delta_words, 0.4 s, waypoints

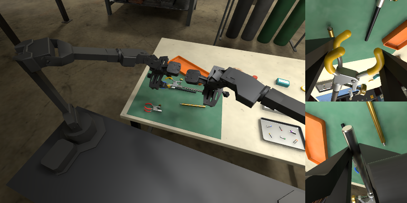R 228 483 445, 2 86 51, -31 49 -82, 9. L 76 508 527, 53 83 19, 33 -40 86, 47. Camera 639, 0 78 63, 100 0 0

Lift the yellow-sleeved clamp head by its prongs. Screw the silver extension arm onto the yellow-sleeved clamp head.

R left 2 away 1 close 9 L tipaway 0 close 10
